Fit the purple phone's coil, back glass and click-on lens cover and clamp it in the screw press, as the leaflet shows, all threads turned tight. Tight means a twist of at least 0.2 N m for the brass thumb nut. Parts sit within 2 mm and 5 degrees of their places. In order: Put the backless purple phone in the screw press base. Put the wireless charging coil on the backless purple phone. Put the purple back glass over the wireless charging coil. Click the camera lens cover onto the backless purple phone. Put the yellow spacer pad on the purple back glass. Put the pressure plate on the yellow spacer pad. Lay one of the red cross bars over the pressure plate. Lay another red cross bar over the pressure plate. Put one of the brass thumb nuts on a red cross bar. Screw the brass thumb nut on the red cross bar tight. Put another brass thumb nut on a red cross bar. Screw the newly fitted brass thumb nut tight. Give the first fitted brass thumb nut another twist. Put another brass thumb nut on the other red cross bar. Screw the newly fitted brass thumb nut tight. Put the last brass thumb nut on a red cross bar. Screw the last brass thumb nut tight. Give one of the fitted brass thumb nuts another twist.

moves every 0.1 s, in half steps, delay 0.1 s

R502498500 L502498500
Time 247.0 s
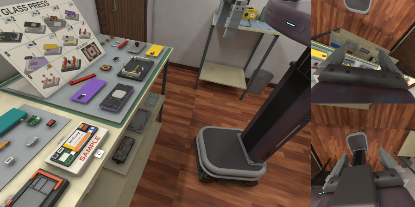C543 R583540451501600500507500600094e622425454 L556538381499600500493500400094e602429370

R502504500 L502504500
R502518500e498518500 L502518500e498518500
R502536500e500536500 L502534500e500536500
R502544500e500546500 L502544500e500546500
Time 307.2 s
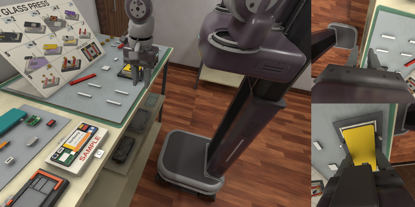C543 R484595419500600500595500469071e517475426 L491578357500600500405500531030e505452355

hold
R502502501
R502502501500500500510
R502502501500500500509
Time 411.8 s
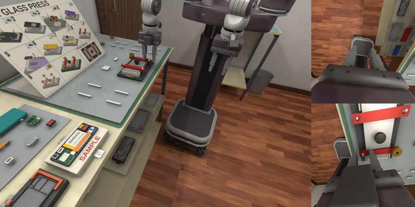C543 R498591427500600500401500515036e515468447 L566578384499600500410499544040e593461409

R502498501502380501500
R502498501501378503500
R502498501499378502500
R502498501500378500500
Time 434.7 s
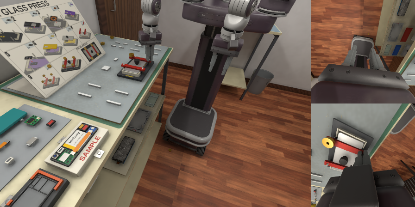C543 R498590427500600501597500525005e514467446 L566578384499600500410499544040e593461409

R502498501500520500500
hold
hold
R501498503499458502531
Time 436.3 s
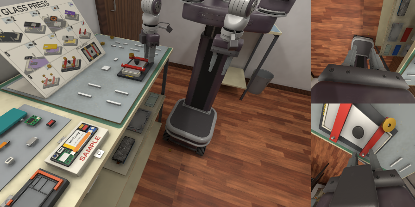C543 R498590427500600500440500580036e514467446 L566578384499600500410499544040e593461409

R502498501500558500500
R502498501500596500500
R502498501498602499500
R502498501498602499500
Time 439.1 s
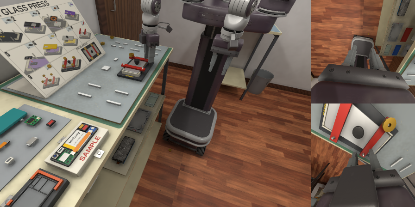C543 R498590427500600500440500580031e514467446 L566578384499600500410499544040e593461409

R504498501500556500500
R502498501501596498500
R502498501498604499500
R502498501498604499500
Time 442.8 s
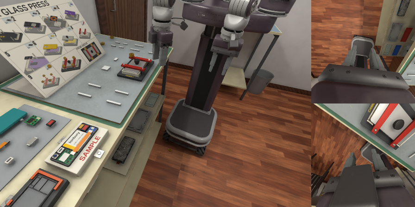C543 R510579398500600501440499580050e527465435 L566578384499600500410499544040e593461409

R516496463499420502500
R513496473499442502500
R508496486500466500500
R504498495498484499500
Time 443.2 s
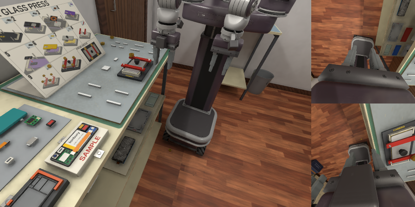C543 R512578391500600500409499542050e528466433 L566578384499600500410499544040e593461409

R503498499
hold
hold
B499500500
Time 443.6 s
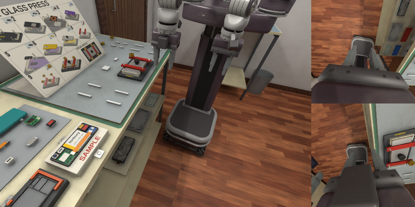C543 R513578390500600500406500535050e528467433 L566578384499600500410499544040e593461409

B493502500
R501498503 B481506500
B467510500
B455513500
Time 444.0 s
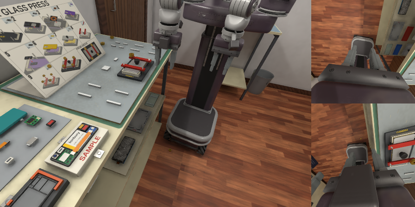C543 R515579394500600500407500535050e531466435 L569579387500600501410500544040e595460412

B446515500
B442517501
B441517501
B444516500
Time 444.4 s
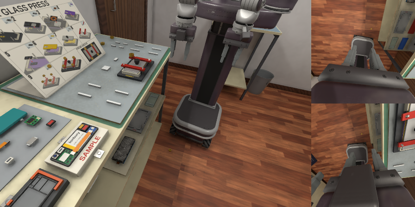C543 R535578415500600500406500535050e551466457 L588578409499600500410499544040e615460434

B450515500
B460512500
B471508500
B485504500
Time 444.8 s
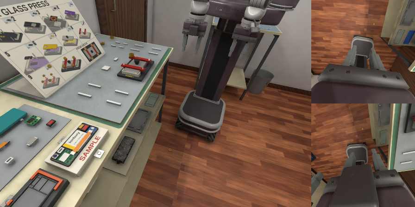C543 R548578429500600499406500535050e563467470 L601578423499600500410499544040e627461447

hold
hold
hold
hold
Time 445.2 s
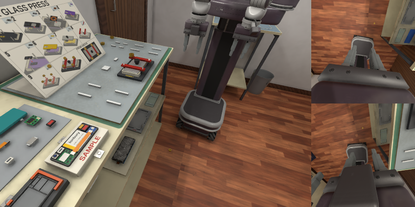C543 R548579429500600500406500535050e564467471 L601579422500600501410499544040e628461448

hold
hold
hold
hold
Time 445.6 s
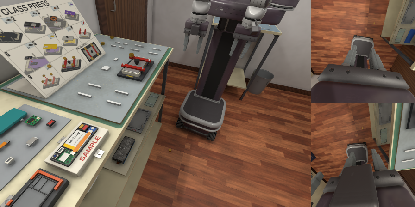C543 R548578429500600500406500535050e564467471 L601578423499600500410499544040e628461448

hold
R501502503 L501502503
R503506503e500510500 L503508503e500510500
R501514503e500520500 L503514503e500518500
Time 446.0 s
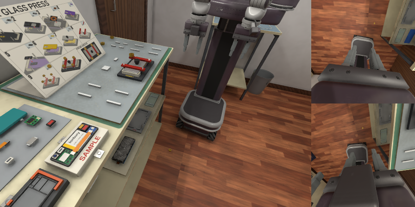C543 R548579429500600500406500535050e564467471 L601579423499600500410499544040e628461448

R502522501e500526500 L502522501e500526500
R502528501e501530498 L500528500e500532500
R502534501e500536500 L502534501e500538500
R501540503e500542500 L501538503e500542500
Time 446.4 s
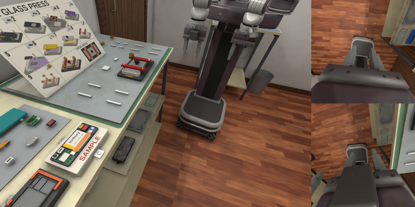C543 R548584429500600500406500535050e564472471 L601585423499600501410499544040e628466448

R501544503e499546497 L501544503e497546497
R501550503e498550495 L501552503e494550493
R502544501e499546497 L502546501e497546497
R502540501e499544497 L502540501e500544500
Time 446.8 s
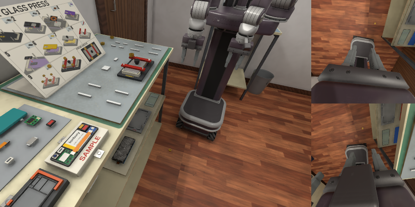C543 R548596429500600500406500535050e564484471 L601596423499600501410499544040e627478447

R502542501e499544497 L502542501e500544500
R501542503e499546497 L501542503e499544497
R501540503e500544500 L501540503e499542497
R500536500e500540500 L502536501e500540500
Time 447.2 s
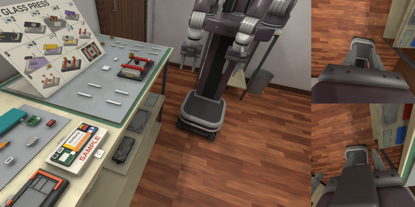C543 R548605429500600500406500535050e563493471 L601605423499600501410499544040e627487447

R502538501e499542497 L502540501e500542500
R501538503e500542500 L502538501e500542500
R501542503e500544500 L501542503e498544499
R502538501e500542500 L501538503e500542500
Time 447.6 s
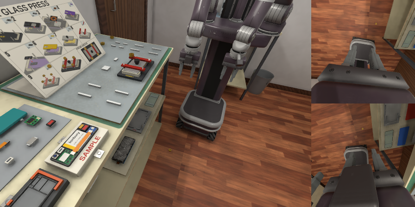C543 R548613429500600500406500535050e563499471 L601613423499600500410499544040e627494447

R502538501e500542500 L501538503e500542500
R502540501e498544499 L502540501e499544497
R499540502e499544497 L502542501e499544497
R499540502e498542499 L500540500e498542499
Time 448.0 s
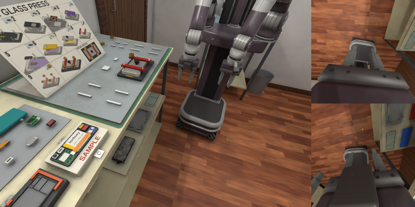C543 R548623429500600500406500535050e563511471 L601623423499600501410499544040e627505447

R502540501e500542500 L500538500e500542500
R502538501e500542500 L501538503e500542500
R502538501e500542500 L501538503e500542500
R502538501e500542500 L502538501e500542500
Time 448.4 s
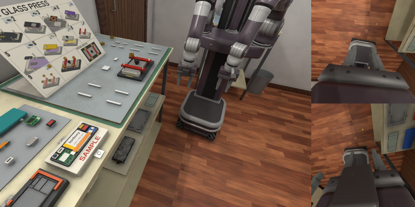C543 R548632429500600500406500535050e563519471 L601632423499600501410499544040e627513448

R501542503e499544497 L502542501e499544497
R501536503e500540500 L502538501e500540500
R502538501e500542500 L500540500e500542500
R502542501e499544497 L500542500e498544499
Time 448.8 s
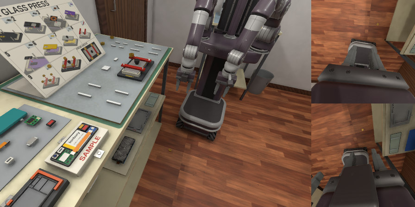C543 R548639429500600500406500535050e563526471 L601639423499600500410499544040e627520447

R500542500e499544497 L501540503e498542499
R499538502e500540500 L501538503e500540500
R501536503e500540500 L502538501e500542500
R502536501e500540500 L502538501e500542500
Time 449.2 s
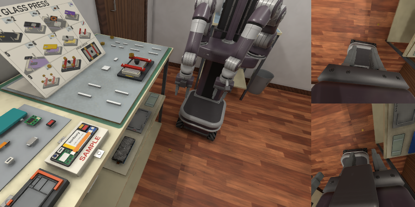C543 R548648429500600500406500535050e563535471 L601648423499600501410499544040e627529448

R502538501e500542500 L500538500e500540500
R500538500e500542500 L500538500e498540499
R500538500e498542499 L501538503e498540499
R502538501e498540499 L501538503e500540500
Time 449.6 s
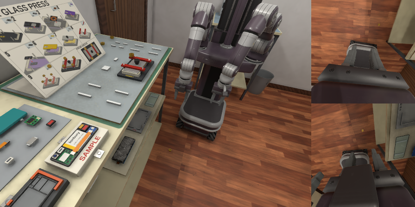C543 R548658429500600500406500535050e563546471 L601658423499600500410499544040e627540447

R501538503e500540500 L502538501e500540500
R501538503e500540500 L502538501e501540498
R500536500e500540500 L502536501e500540500
R500538500e501542498 L500538500e500542500
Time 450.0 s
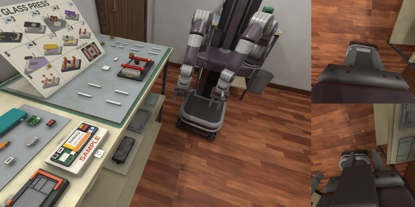C543 R548665429500600500406500535050e564552471 L601665423499600501410499544040e627546447

R502540501e499542497 L500540500e498544499
R502536501e500540500 L499538502e498540499
R502532501e499538502 L501532503e500536500
R499528502e501534503 L502526501e504532501
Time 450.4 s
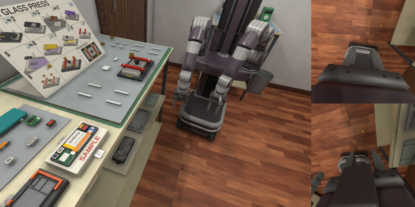C543 R548674429500600500406500535050e564561471 L601674423499600501410499544040e627555448

R500520500e501526503 L502520501e504526501
R500512500e500518500 L500514500e502520501
R502506501 L500508500
hold
